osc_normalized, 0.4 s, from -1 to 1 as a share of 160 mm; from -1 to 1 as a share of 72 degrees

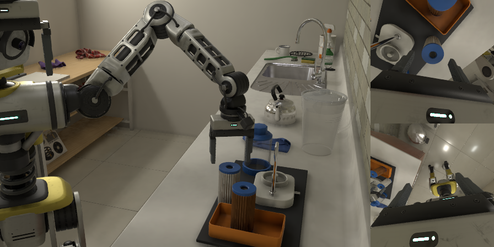R 337 53 477, 0 0 -100, 0 -100 0, 110. L 210 562 162, 0 0 -100, -26 -97 0, 86. Base. Camera 1099 90 647, -87 33 -36, 36 93 0

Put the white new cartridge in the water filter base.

[0.000, 0.000, 0.000, 0.000, 0.000, 0.000, -1.00, 0.005, -0.002, -0.143, 0.000, 0.000, 0.000, -0.56, 0.000, 0.000, 0.000]
